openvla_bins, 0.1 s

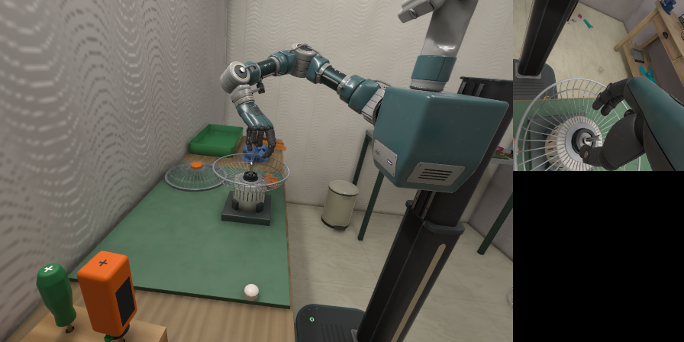R 5 -63 736, -10 91 41, 75 34 -57, 51, tips 15 14 124, 24 80 125, 6 80 125, -10 40 66, -22 39 59. Base. Camera 464, 8 -91 -42

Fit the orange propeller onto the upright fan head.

130 123 134 131 92 112 137 128 128 128 128 128 128 128 128 128 128 128 128 128 128 128 128 128 128
